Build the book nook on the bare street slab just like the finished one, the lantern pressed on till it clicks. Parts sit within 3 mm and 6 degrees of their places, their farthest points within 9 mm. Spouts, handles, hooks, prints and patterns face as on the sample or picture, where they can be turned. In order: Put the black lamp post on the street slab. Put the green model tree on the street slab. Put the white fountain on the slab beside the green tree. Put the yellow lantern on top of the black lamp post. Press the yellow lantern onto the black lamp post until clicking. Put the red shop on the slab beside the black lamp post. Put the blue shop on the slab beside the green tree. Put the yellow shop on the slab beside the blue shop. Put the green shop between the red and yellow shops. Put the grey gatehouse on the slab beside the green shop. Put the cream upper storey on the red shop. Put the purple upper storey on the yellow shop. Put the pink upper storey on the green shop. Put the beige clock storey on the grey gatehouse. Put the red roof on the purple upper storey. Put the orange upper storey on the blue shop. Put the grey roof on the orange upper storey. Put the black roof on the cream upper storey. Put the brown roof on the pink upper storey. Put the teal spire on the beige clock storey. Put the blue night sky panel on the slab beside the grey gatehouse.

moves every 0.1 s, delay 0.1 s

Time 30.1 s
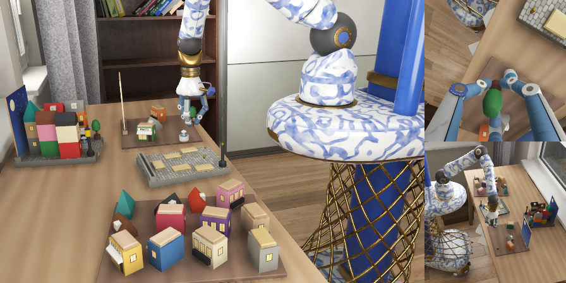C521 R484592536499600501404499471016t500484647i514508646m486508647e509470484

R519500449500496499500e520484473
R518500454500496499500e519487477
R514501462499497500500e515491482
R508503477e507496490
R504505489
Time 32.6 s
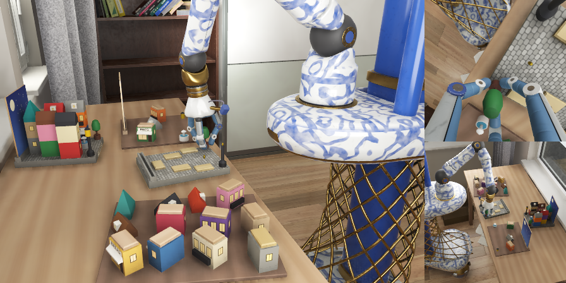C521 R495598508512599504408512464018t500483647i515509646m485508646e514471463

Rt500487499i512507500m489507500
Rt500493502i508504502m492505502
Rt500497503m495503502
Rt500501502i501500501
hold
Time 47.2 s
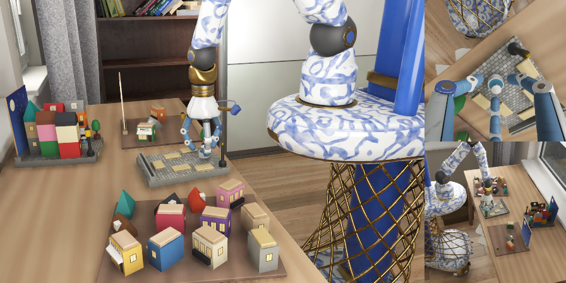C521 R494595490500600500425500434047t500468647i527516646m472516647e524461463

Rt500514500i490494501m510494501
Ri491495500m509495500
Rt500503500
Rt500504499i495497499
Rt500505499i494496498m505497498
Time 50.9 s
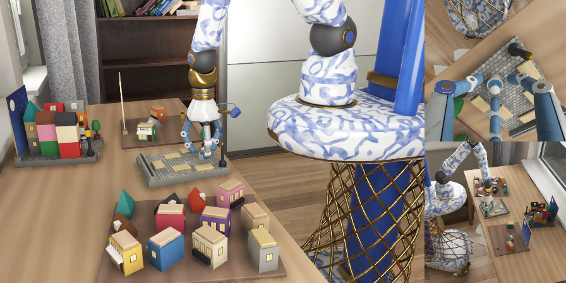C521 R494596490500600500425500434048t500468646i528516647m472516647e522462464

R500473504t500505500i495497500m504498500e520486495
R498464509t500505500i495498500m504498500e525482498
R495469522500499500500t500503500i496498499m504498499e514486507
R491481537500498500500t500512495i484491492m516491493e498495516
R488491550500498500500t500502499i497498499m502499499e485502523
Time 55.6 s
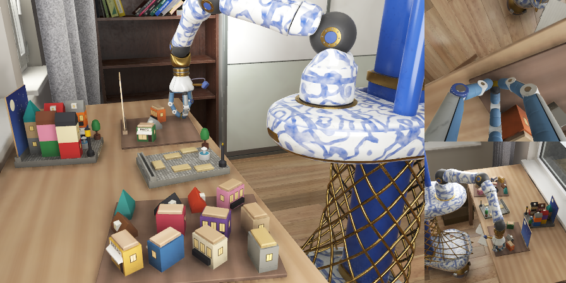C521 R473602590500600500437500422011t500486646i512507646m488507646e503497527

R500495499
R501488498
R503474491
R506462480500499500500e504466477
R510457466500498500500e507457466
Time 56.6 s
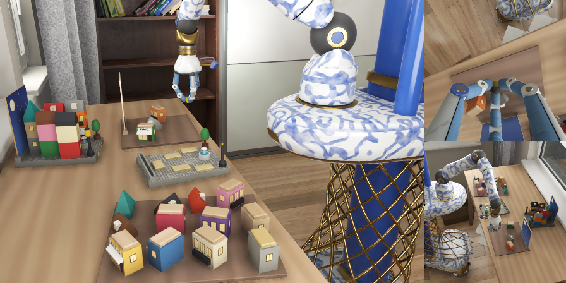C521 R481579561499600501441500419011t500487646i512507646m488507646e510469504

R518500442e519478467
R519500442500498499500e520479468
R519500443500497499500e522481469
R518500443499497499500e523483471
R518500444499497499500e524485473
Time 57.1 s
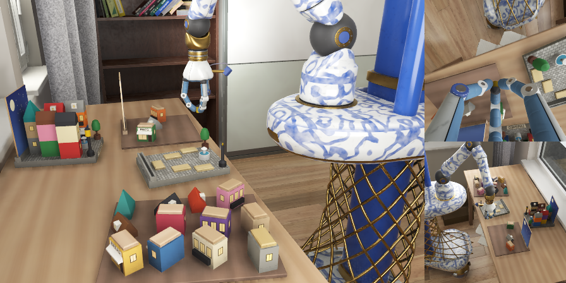C521 R491579530500600501445500417011t500487646i512507646m488507646e521456486

R518500444e525486474
R518500444500498499500e526488476
R518500443499497500500e526489476
R518499444499497500500e526491477
R517499445499497499500
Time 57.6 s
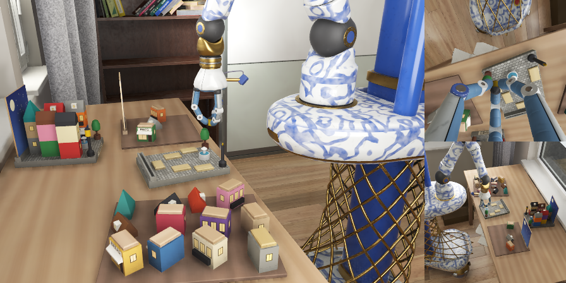C521 R500579499499600501449500414011t500487646i512507646m488507646e535449472

R515500451499498499500
R513501460500498500500
R509502474
R504502487
R501502496
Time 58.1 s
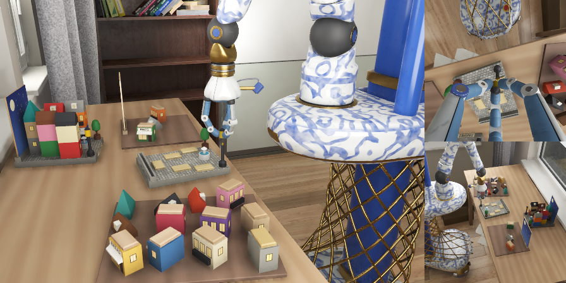C521 R507579478500600501452501412011t500487646i512507646m488507646e546447462

R500501499
hold
hold
R500501500499500498500
R500504500499500497500
R499505500500500498500
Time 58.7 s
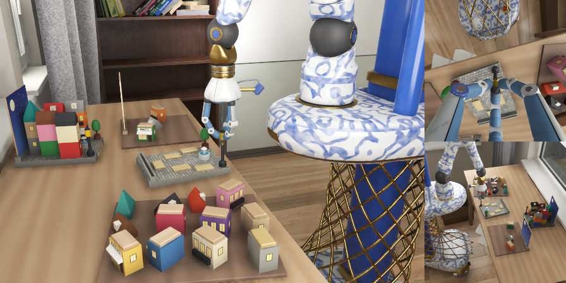C521 R507580477501600500452500412011t500487646i512507646m488507646e545447462

R500505500
R500505500
R500505501
R500505500
R501505500
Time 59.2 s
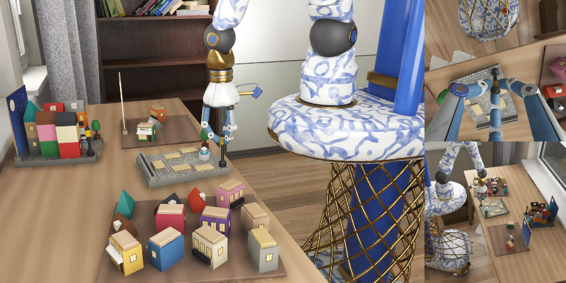C521 R507583477503600500452501412011t500487646i512507646m488507646e542449461

R500503500
R500501500
hold
hold
Rt500488500i509505499m491505499
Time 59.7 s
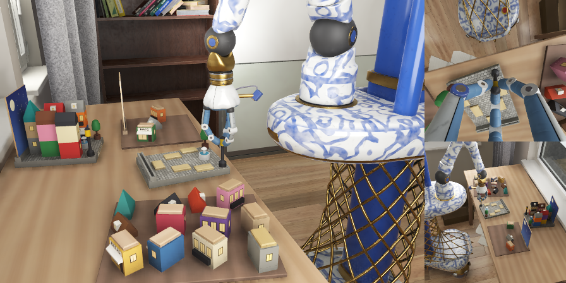C521 R507584477503600500452501412011t500487646i512507646m488507646e541450461

Rt500486499
Rt500486498i508505498m492505498
Rt500497500i505503501m494503501
Rt500503502i501501502m498501502
Ri500500502m500500502
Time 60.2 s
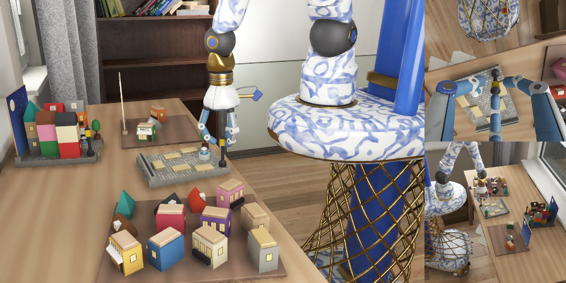C521 R507584477503600500452501412034t500473645i521512645m479512645e541450461

Rt500503501m502499501
hold
Ri499499500
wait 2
R500496500
R500491500
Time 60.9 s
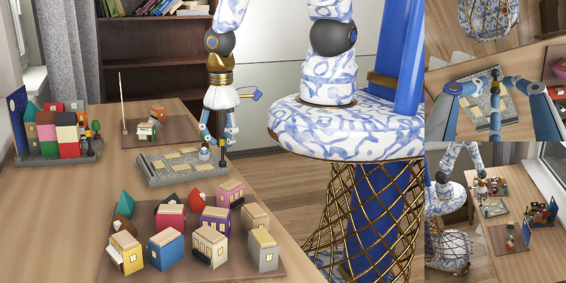C521 R507584477503600500452501413029t500477647i520512646m480512646e541450461

R500488500
R501488500501500501500
R501491500501500502500e513495500
R500494500500500502500e509497500
hold
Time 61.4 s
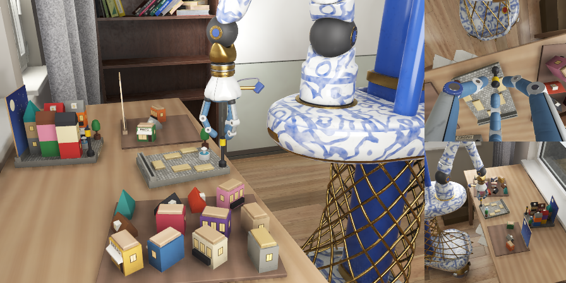C521 R507579477501600501452501412029t500477647i520511646m480512646e547447462

R500499500
hold
hold
Rt500515500i491495501m509495501
hold
Ri491495501m509495501
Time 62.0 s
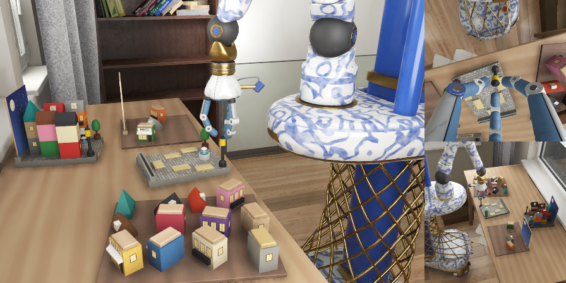C521 R507578477500600500452500412019t500485647i516509647m484510647e548447462

Ri492496499m508495499
R500500500i495497499
hold
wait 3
R500501500t500503499i497498499m503498499
R500502500t500509495i489494493m511494493
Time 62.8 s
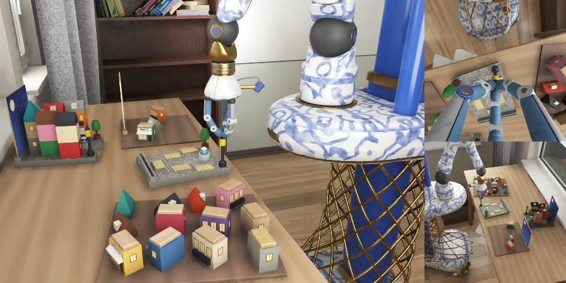C521 R507578477500600500452500412001t500492647i508505647m492504647e548447462

R500503500t500519488i477486482m524486482
R500503500t500514492i483490488m518490488
R500504500t500507497i490494495m509495495
R500507500t500504498i494496497m506497497
R500509501
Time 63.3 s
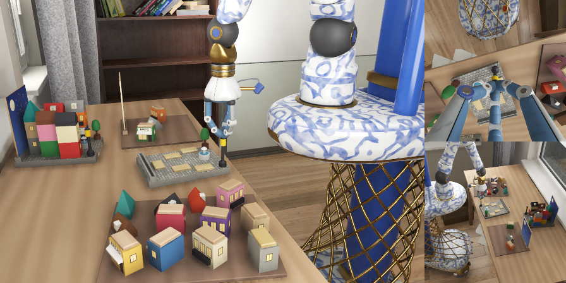C521 R507579477500600500452500413000t500494646i506504646m495503646e547447462

R500510500
R500511500
R500512500
hold
hold
R500509500
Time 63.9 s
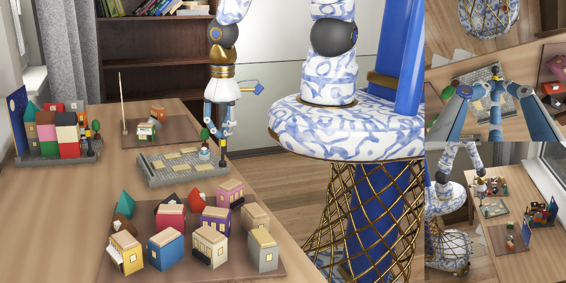C521 R507580477500600500452500412000t500493646i506503645m494504646e546447462

R501506500
R500503500
R500501500
R500500500
hold
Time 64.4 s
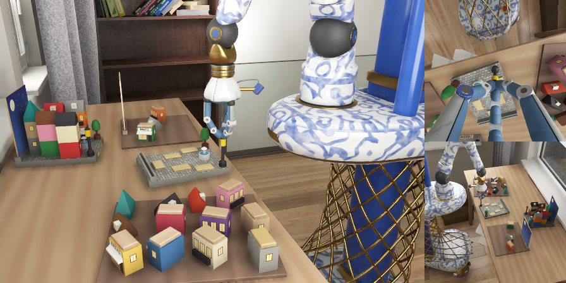C521 R507580477500600500452500412000t500493646i507504646m494504646e546447462

hold
Rt500493500i508505500m493504500
Rt500488499m491505500
Rt500487499i508505499m491505499
Rt500483501i510506500m490505500
Rt500480502i511507501m489506501
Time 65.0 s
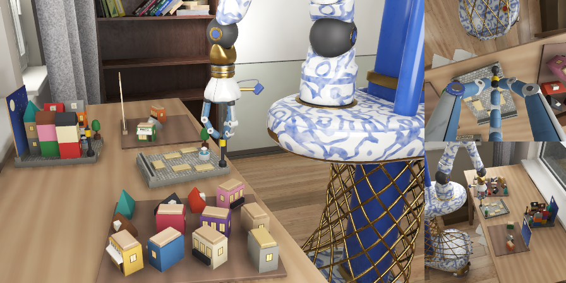C521 R507580477500600500452500412018t500481645i514508645m486509646e546447462

Rt500478501i513508501m488507501
Rt500484500i509505501
Rm495503500
hold
hold
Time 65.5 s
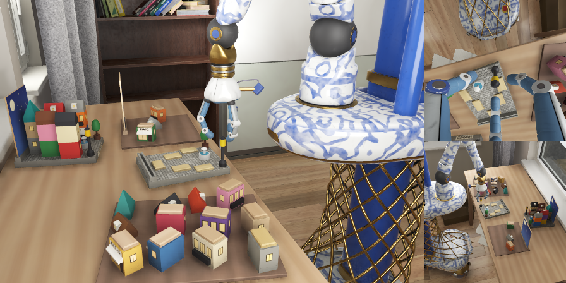C521 R507580477500600500452500412056t500455647i528516647m473516647e546447462

hold
R499494496500499500500
R497489490500498500500
R492491477500496500500
R486495463500493500500
R482498452500491500500e503511474
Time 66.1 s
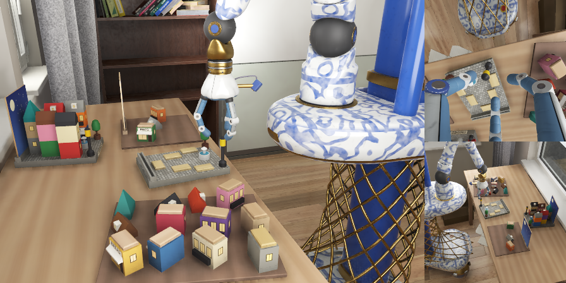C521 R504576470500600501456501410056t500455647i528516647m473516647e550447460

R480500445500490500500e502515471
R479501442499490500500e500516472
R478500441499490500500
R479500442499489501500
R479501442499489501500
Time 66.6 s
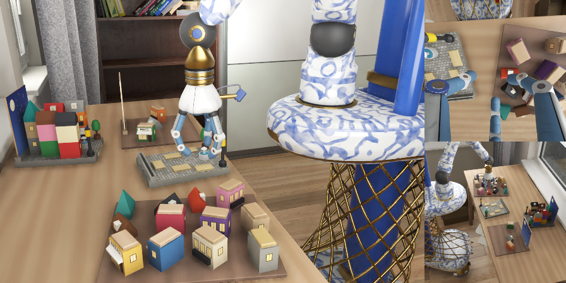C521 R493576440501600501474501404056t500455647i528516647m473516647e550455445

R478505442499490500500
R478511442499490500500e488530474
R481521448498490501500e486534475
R484527458498492501500
R489523472498495500500
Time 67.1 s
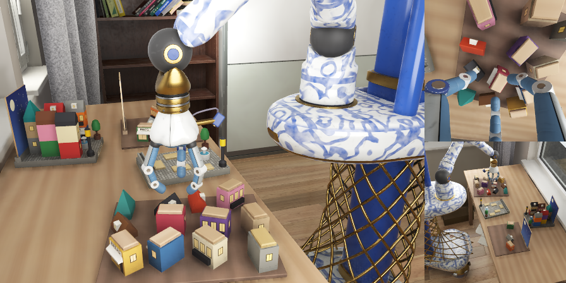C521 R482582410500600501492501400056t500455647i528516647m473516647e545470431

R493514486
R497506496499499501500
hold
hold
hold
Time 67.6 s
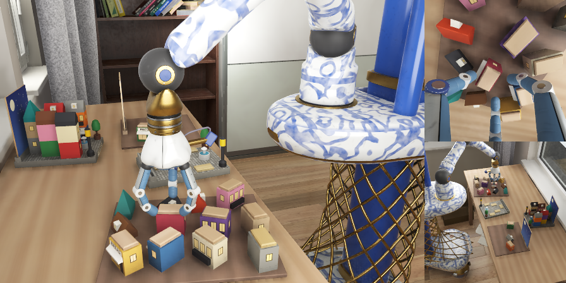C521 R479588404500600500496500400056t500455647i528516647m473516647e541478427

hold
R500503501
R500506501
R500509501
R500511501
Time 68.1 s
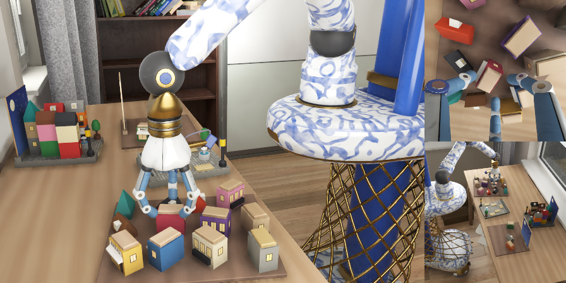C521 R479589405500600500496500400056t500455647i528516647m473516647e541478427

R500510500
R500506500
R500503500
hold
hold
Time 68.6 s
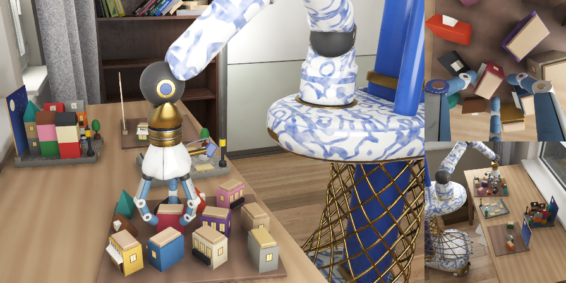C521 R479593405500600500496500400056t500455647i528516647m473516647e539480427

hold
Rt500511500i489494500m511493500
hold
Rm509495500
Rt500504500i495497500m505497500
Rt500506499i495496499m506496499
